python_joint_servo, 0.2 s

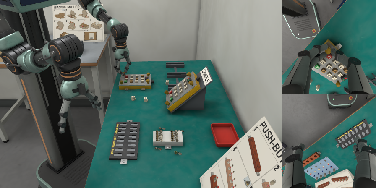R joints 14 -7 100 -7 -114 -91, 475 -204 202, 0 0 -100, 0 100 0, 126, tips 0 -75 146, 12 74 147, -12 74 147. L joints -44 28 118 21 -72 -91, 184 331 54, 0 0 -100, 24 97 0, 8, tips 0 13 146, 12 -11 147, -12 -12 147. Torso joints 889. Base. Camera 1030 -571 679, -53 66 -54, 80 61 -4
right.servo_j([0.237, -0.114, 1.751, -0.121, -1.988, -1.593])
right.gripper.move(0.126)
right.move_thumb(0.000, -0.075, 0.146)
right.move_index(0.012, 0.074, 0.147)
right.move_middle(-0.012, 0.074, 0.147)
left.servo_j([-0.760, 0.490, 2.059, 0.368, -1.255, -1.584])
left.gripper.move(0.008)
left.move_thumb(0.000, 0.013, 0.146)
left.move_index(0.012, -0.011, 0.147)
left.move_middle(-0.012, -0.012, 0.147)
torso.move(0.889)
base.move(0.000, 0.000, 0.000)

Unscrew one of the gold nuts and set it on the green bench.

right.servo_j([0.237, -0.113, 1.750, -0.120, -1.988, -1.593])
left.servo_j([-0.764, 0.486, 2.062, 0.362, -1.254, -1.079])
left.gripper.move(0.000)
left.move_thumb(0.000, 0.004, 0.142)
left.move_index(0.012, -0.007, 0.145)
left.move_middle(-0.012, -0.005, 0.144)
